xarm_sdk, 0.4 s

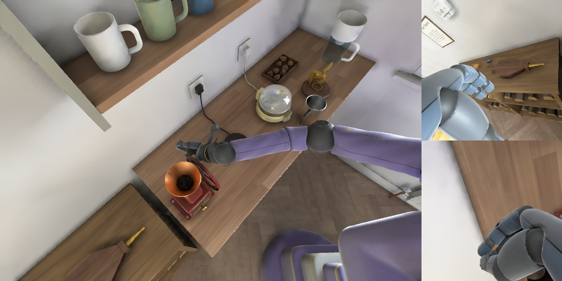R 680 -497 175, 96 -27 0, -6 -21 -98, 0, tips 17 33 104, 26 43 106, 7 43 106. L 529 -29 353, 0 0 -100, -100 0 0, 83, tips 17 11 104, 26 -92 107, 7 -92 107. Camera 537 -139 857, 4 -48 -88, -100 2 -5
right.set_servo_cartesian([679.9, -497.3, 174.6, -90.0, -12.4, -105.9])
right.set_gripper_position(0)
right.move_thumb(16.9, 33.4, 104.3)
right.move_index(26.3, 43.3, 106.1)
right.move_middle(7.2, 43.3, 106.1)
left.set_servo_cartesian([529.1, -29.3, 353.0, 179.9, 0.2, -90.0])
left.set_gripper_position(850)
left.move_thumb(16.7, 10.8, 104.2)
left.move_index(26.3, -91.8, 106.6)
left.move_middle(7.2, -91.8, 106.6)

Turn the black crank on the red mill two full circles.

right.set_servo_cartesian([643.9, -468.5, 82.3, -89.8, -10.4, -110.9])
right.move_thumb(16.7, 34.5, 104.0)
right.move_index(26.3, 42.2, 105.8)
right.move_middle(7.2, 44.1, 106.6)
left.set_servo_cartesian([528.6, -28.4, 353.4, 179.9, 0.1, -90.0])
